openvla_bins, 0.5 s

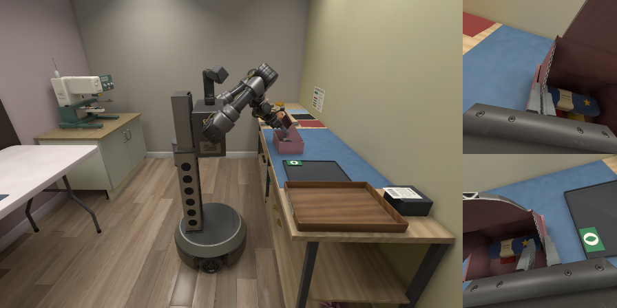R 352 -145 1377, 74 61 28, -2 43 -90, 20. L 364 -211 1587, 86 46 21, 1 40 -92, 2. Base. Camera 615, -2 -91 -42

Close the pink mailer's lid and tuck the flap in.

103 85 109 102 74 107 182 128 128 128 128 128 128 0 128 128 128
